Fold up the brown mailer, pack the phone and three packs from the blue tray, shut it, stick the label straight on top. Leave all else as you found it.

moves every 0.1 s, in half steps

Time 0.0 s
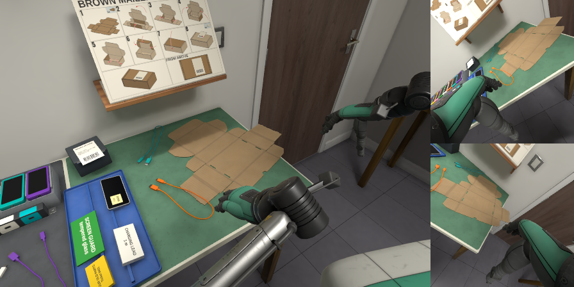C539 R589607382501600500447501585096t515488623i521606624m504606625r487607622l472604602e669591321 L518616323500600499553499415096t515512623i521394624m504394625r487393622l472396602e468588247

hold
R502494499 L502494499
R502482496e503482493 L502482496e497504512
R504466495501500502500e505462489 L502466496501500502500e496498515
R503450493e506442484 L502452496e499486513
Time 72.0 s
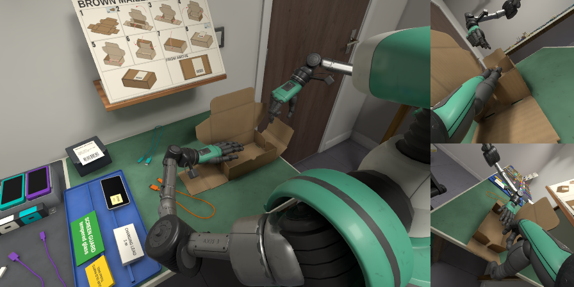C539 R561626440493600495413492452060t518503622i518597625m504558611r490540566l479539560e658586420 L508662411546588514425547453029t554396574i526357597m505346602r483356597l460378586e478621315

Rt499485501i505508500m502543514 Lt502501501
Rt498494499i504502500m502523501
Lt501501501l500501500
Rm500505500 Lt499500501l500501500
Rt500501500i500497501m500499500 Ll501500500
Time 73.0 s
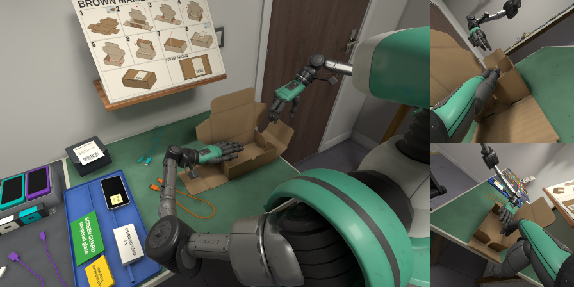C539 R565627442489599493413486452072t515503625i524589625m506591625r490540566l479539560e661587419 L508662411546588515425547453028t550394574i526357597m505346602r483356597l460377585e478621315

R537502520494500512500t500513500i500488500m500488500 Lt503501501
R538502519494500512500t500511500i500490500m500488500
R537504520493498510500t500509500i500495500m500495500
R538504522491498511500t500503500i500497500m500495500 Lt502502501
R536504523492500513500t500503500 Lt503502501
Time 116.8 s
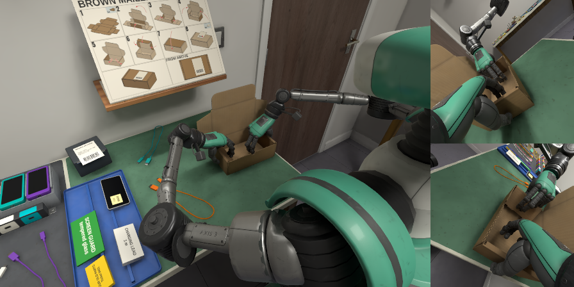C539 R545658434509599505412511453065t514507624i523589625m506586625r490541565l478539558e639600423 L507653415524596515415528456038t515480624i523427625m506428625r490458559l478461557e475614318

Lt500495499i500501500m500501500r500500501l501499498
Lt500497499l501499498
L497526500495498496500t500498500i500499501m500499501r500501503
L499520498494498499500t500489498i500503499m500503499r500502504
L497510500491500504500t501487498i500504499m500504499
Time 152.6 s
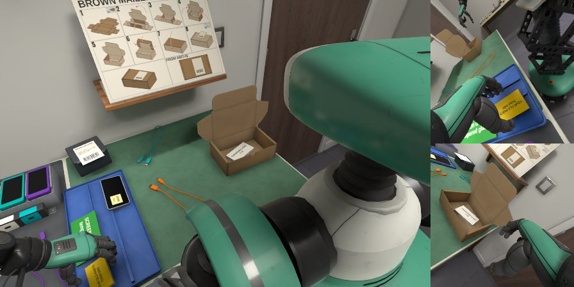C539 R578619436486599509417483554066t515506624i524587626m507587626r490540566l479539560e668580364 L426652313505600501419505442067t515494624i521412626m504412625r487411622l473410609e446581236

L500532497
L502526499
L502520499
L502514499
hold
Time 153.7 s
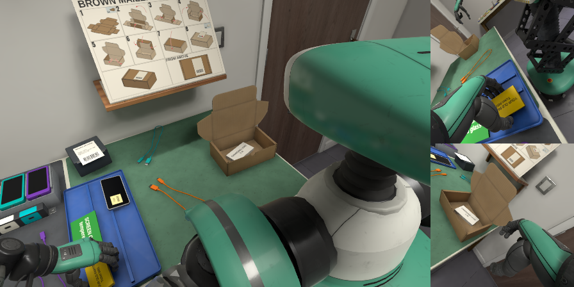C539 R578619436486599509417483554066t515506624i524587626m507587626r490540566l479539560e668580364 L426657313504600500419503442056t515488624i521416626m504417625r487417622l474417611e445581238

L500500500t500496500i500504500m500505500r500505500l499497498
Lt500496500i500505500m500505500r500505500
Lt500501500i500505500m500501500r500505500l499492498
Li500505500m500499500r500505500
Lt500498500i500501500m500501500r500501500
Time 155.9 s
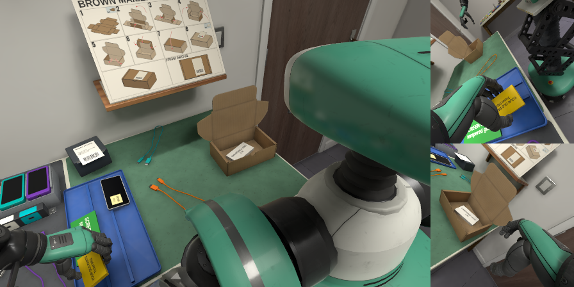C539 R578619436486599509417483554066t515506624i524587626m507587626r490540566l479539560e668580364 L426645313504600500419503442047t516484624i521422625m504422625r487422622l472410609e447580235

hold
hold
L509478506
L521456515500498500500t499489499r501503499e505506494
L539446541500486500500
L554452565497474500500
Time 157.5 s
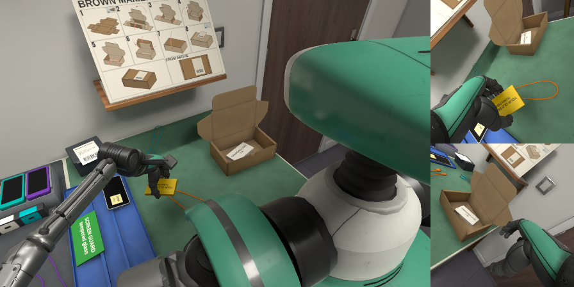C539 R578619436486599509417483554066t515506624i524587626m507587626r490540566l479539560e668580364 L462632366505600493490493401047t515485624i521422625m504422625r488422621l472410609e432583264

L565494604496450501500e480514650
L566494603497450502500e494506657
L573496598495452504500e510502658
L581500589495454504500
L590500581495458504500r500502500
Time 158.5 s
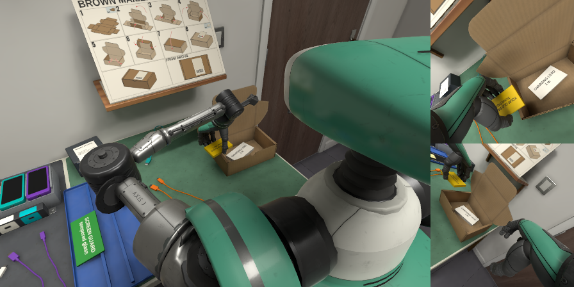C539 R578620436486599509417483554066t515506624i524587626m507587626r490540566l479539560e668580364 L505632408509599490561486422047t515485624i521422625m504422625r488422622l472410609e451585336

L598508568497470500500
L590510571498476501500
L570516560
L548516547
L524510527502500499500
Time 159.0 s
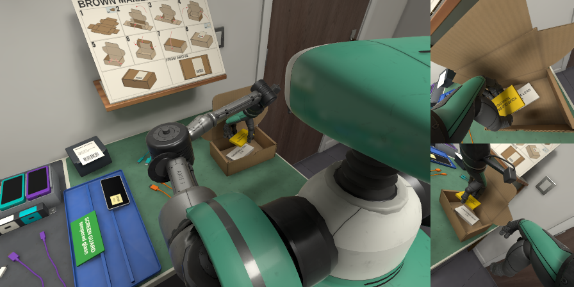C539 R579620436486599509417483554066t515506624i524587626m507587626r490540566l479539560e668580364 L525635423510599489574485434047t515485624i521422625m504422625r488422622l472410609e476586352

hold
hold
hold
hold
L500512500
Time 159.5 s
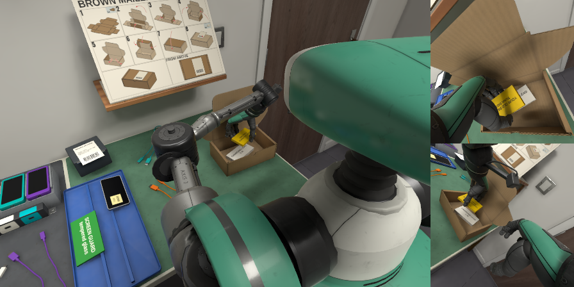C539 R578619436486599509417483554066t515506624i524587626m507587626r490540566l479539560e668580363 L526635425511599490574485434047t515485624i521422625m504422625r488422622l472410609e478587353

L502524499
L502542496
L502552496501502502500e499518498
L502558496e499520498
L502556499e504522499
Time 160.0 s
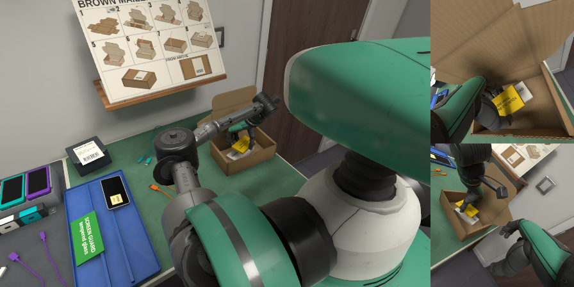C539 R578620436486599509417483554066t515506624i524587626m507587626r490540566l479539560e668580364 L526646424510599490573486433047t515485624i521422625m504422625r488422622l472410609e478591352

L500548500
L500538500
L499526498
L500514500
hold
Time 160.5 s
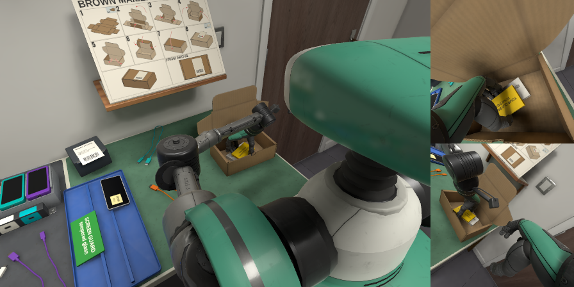C539 R578619435486599509417483554066t515506624i524587626m507587626r490540566l479539560e668580364 L526654424510599491573487433047t515485624i521423625m504423625r488422622l472410609e479595352

L502510499499500498500
hold
Lt499488498m501503500
L500508497t499491498i500505500m500503500
L500500500500500500500t500495499i500506500m500503500r500501500
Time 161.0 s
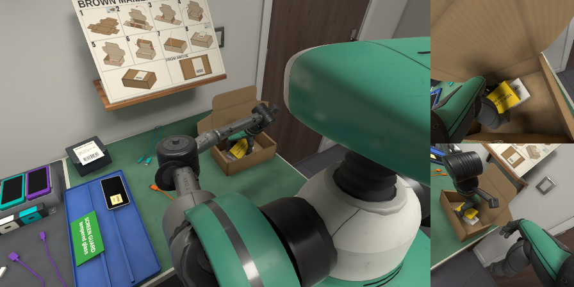C539 R578619435486599509417483554066t515506624i524587626m507587626r490540566l479539560e668580364 L526654425510599492573487433033t514474623i521426624m504426625r488424621l472410609e479595352

Lt501496500i500506500m500503500r500501500
Lt501495500i500505500m500503500
Li500504500m500503500r500501500
Lt501495499i500504500m500503500r500501500
Lt501497499i500503500
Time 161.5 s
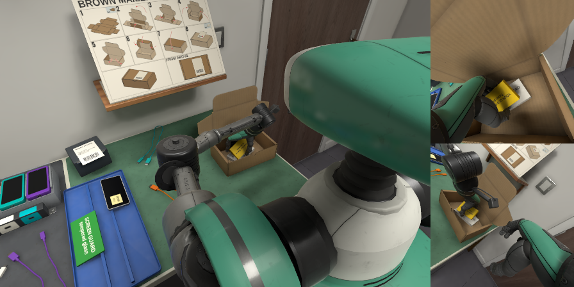C539 R578619436486599509417483554066t515506624i524587626m507587626r490540566l479539560e668580363 L526654425510599492573487433024t515471623i521432625m504431624r488425621l472410609e479595352

Lt500499500i500499500m500499500
Lt500501500i500498500m500497500r500499500l500499500
Lt500502500i500497500m500496500r500497500l500498499
Lt500502500i500496500m500496500r500496500
Lt500503500i500496500m500497500r500496500l500497499
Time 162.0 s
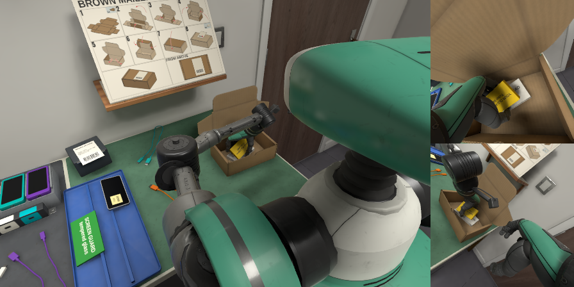C539 R578619436486599509417483554066t515506624i524587626m507587626r490540566l479539560e668580363 L526654425510599492573487433029t515473623i521430624m504428624r488423621l473410609e479595352

Lt500508500i500491500m500494500r500494500l499493497
Lt500515501i500484501m500489501r500490500l499490496
Lt500514501i500483501m500489501r500493500
Li500484500m500491501r500497500l500495498
Lt500504500i500488499m500494500r500501500l500499500
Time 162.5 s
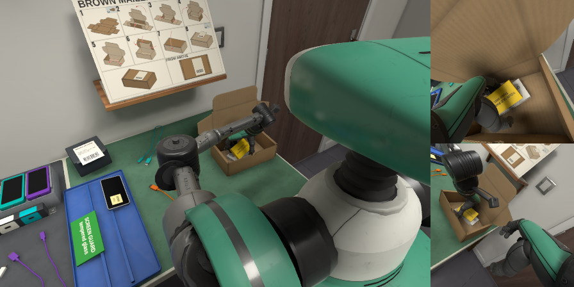C539 R579619435486599509417483554066t515506624i524587626m507587626r490540566l479539560e668580363 L526653425510599492573487433058t515489624i521414625m504416625r488414622l472401605e479594352

L498504501t500502500l500502501
Li500496500m500496500l500503501
Li500506501l500503501
Li500509501l500503501
L500504497497500500500l500501501
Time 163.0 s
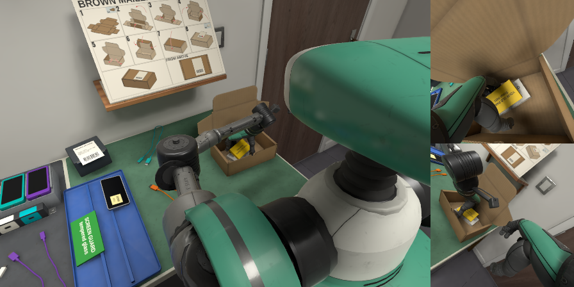C539 R578619436486599509417483554066t515506624i524587626m507587626r490540566l479539560e668580364 L526653425510599492573488433063t515491624i521411625m504415624r488415622l473408608e479595352

L500504497496500498500i500505500m499496501l499501500
L502498496i500506500l499501500
L500488497i500507500m499496502l500503501
L502468496i500507500l500503501
L502446496i500502500m500501500
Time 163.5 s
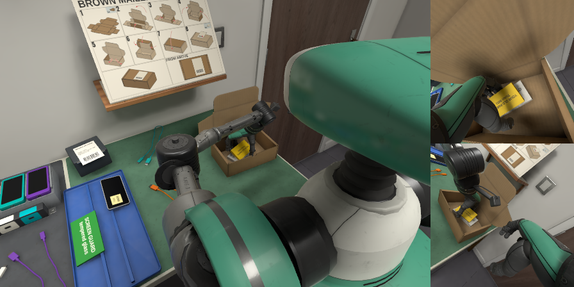C539 R578620436486599509417483554066t515506624i524587626m507587626r490540566l479539560e668580364 L526651424510599490573486434061t515491624i521417625m503411626r488415622l472411609e478594352

L504428492i500499500m501504499
L503426490i500498500
L504436492i500498500e497466502
L502454496m500501500
L502476499
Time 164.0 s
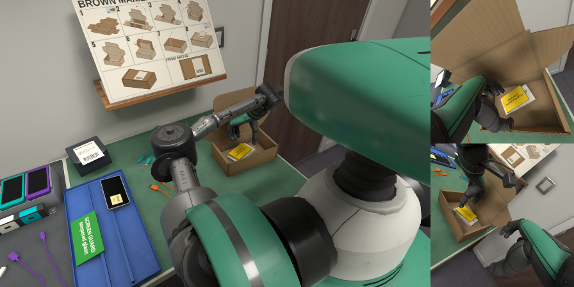C539 R578620436486599509417483554066t515506624i524587626m507587626r490540566l479539560e668580364 L527635423510599491573486433060t515491624i521416625m504415625r488415622l472413609e477586352

L500490500
hold
hold
L498500497500502500500t500501500
L479500485500510500500t500506500i500494500m500494500r500494500l500495499
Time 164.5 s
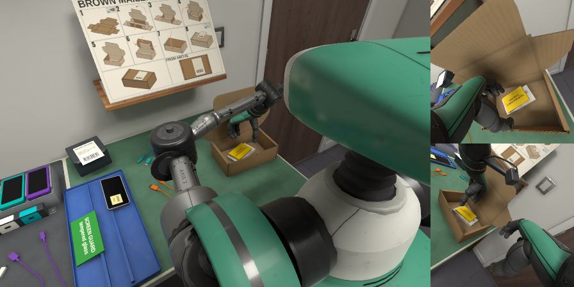C539 R578619436486599509417483554066t515506624i524587626m507587626r490540566l479539560e668580364 L527634422510599490573486433060t515491624i521416625m504415625r488415622l472413609e477586352

L457498472502522499500t500512500i500488500m500489500r500489500l500490497
L427494454504534499500t500516500i500484500m500484500r500484500l500487495
L407492439504544499500t500514499i500486499m500486500r500489500l500490495
L397490431504548499500r500492500e374496401
L395492430503550500500r500496500e384494386
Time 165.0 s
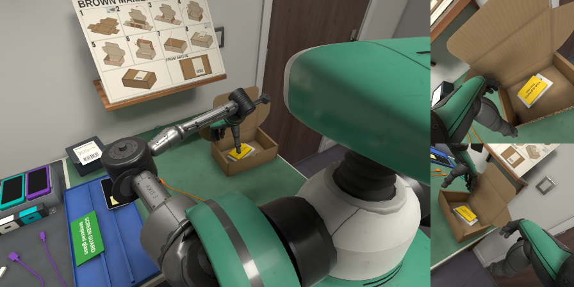C539 R578619436486599509417483554066t515506624i524587626m507587626r490540566l479539560e668580363 L509633411508599491550488414096t515509624i521397625m504397626r488398622l473401605e453587337

L395492430503550500500l499496498e399496376
L397492431503550500500e413502365
L393492434504550499500e430502361
L391496438504550499500e447500361
L386502444503550498500e464500368
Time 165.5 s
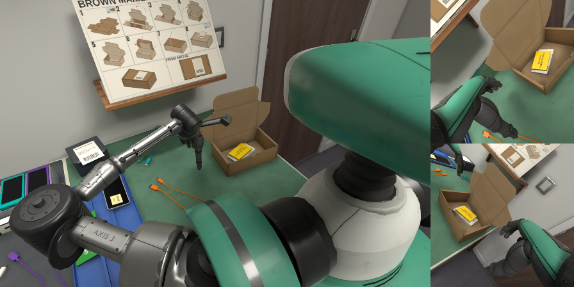C539 R578620435486599509417483554066t515506624i524587626m507587626r490540566l479539560e668580364 L483631394504600492508492401096t515510623i521396625m504396625r488396622l472397603e432587304

L383502454504552499500
L380510463504552499500
L379516469504552502500
L378516474504550502500
L378518474503550500500
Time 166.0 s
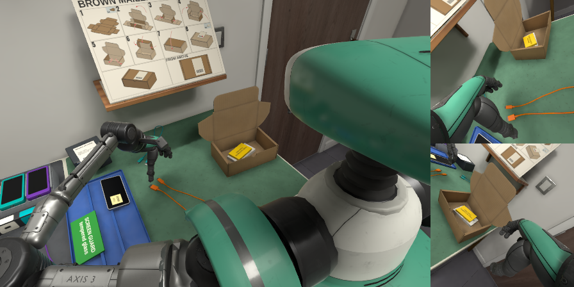C539 R578620436486599509417483554066t515506624i524587626m507587626r490540566l479539560e668580363 L453634385502600495464496407096t515510623i521396625m504396625r488396622l472397603e429587282

L378518474504552499500
L378518474506552501500
L381518475506552501500
L381518475506552501500e502508550
L383522478504550502500e506506570
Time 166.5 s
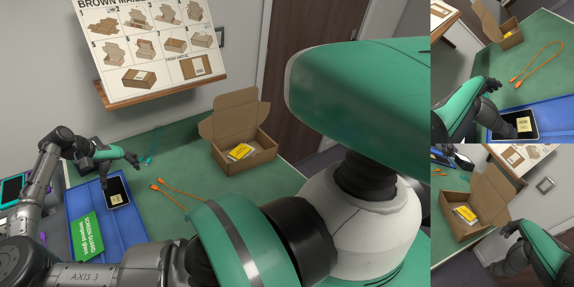C539 R578619436486599509417483554066t515506624i524587626m507587626r490540566l479539560e668580363 L422638378502600499428500431096t515510623i521396625m504396625r488396622l472397603e430590287

L390526478504546502500e509506587
L428540485501530502500
L467550492501514502500
L493540497
hold
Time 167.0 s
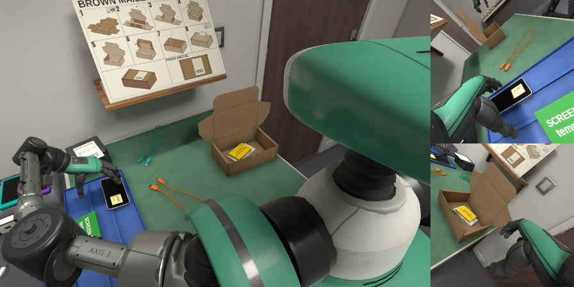C539 R578620436486599509417483554066t515506624i524587626m507587626r490540566l479539560e668580364 L407648376502600501414502449096t515510623i521396625m504396625r488396622l472397603e432593300

hold
L500498500498500501500
hold
hold
L498510501
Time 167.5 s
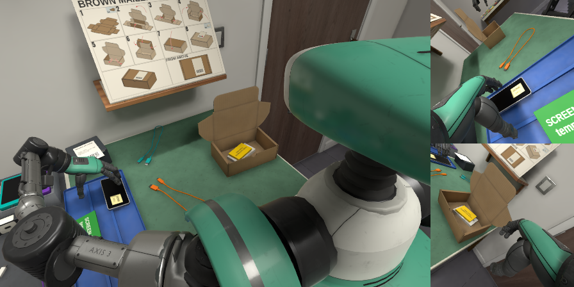C539 R578620436486599509417483554066t515506624i524587626m507587626r490540566l479539560e668580363 L406648376501600500414501449096t515510623i521396625m504396625r488396622l472397603e432593300

L498520501
L498530501
L497534500
L497532500
L500524500
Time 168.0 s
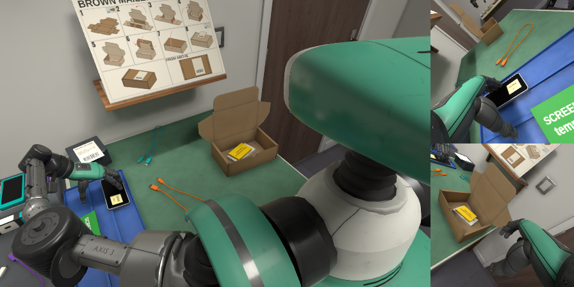C539 R578620436486599509417483554066t515506624i524587626m507587626r490540566l479539560e668580364 L406655376501600500414501449096t515510623i521396625m504396625r488396622l472397603e433595302

L501516502
L500514500
L499514498
L499512498497500502500m500502501
hold
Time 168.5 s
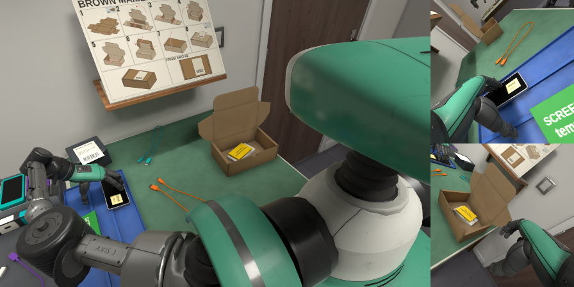C539 R579619435486599509417483554066t515506624i524587626m507587626r490540566l479539560e668580364 L406656376502600502414503449096t515510623i521396625m504393624r488396622l472397603e433596303

Lm500504501
hold
Lt500492501i500508501r500505500l500504502
L496510498m500509501r500510500l501508504
Lt500493501m500509501r500510500l501508504
Lt500499500i500507500m500512501r500504500l500501501
Lm500508501r500502500l500502501
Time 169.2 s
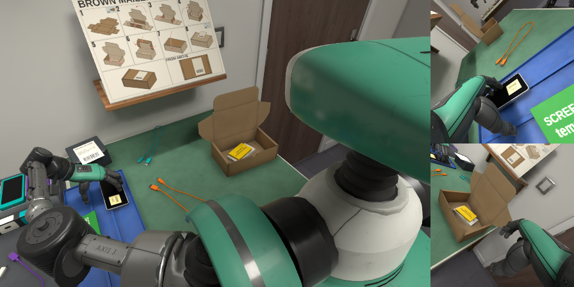C539 R579619435486599509417483554066t515506624i524587626m507587626r490540566l479539560e668580364 L406656376502600502414503449090t515506624i521403625m504398624r488406622l472404607e433596303

Lm500507501
Lm500507501
Lt500499501i500503501m500507501
hold
Lm500507501
hold
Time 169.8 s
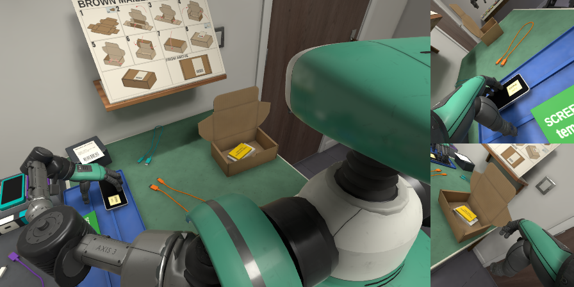C539 R579619435486599509417483554066t515506624i524587626m507587626r490540566l479539560e668580363 L406656376502600502414503449089t515507624i521405625m504400624r488406622l472405607e433596303

Lt500499500
Lm500502501
Lt500488502i500507501m500505501
Lt501473502i499515501m500509501
Lt502458499i499523500m500514500
Lt502459497i499523499m500513500
Lt502470496i500518499m500508500r500505500l500504502
Lt500515498i501493500m500496501r500501500l500501500
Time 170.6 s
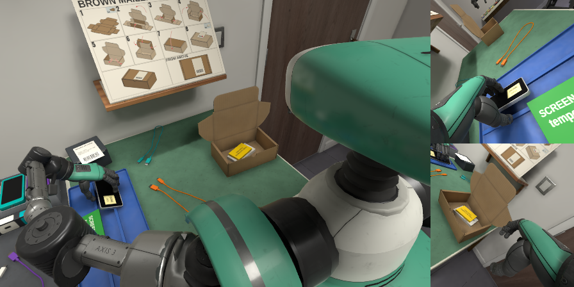C539 R579619435486599509417483554066t515506624i524587626m507587626r490540566l479539560e668580364 L406655376502600502414503449055t515483626i521415625m504412625r488407622l472406608e433596303

L496518498t501520497i501491500r500499500l500499500
L495518496t501522497i501489500m500494501
L493514493t501519497m500497500l500499500
L493510493t501513498i500499500m500499500
L493508493i499502500m500501500
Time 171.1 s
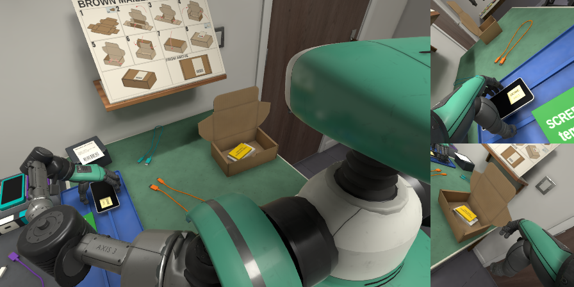C539 R579620436486599509417483554066t515506624i524587626m507587626r490540566l479539560e668580364 L405657376500600500414501449086t515506623i522404625m504406626r488407622l472406607e433596303

Lt500503500i499503500
Lt500502500
Lt500501500i500501500
Lt500499500
Lt500499500
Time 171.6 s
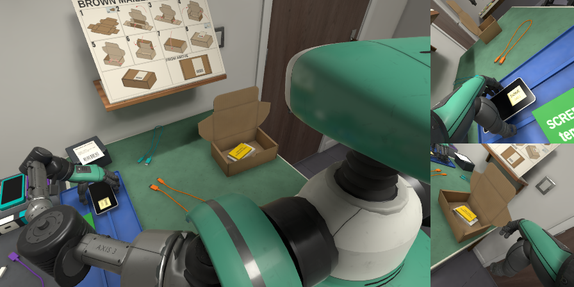C539 R579619436486599509417483554066t515506624i524587626m507587626r490540566l479539560e668580363 L405657375500600500414500449082t515504623i521407625m504407626r488407622l472406607e433596303

Lt500498500
Lt500498500
Lt500499500i500499500m500499499r500498500l500498499
L499502498t500499501
L500494500t500498501m500499500
L504482502500500500500t501497500i500499500
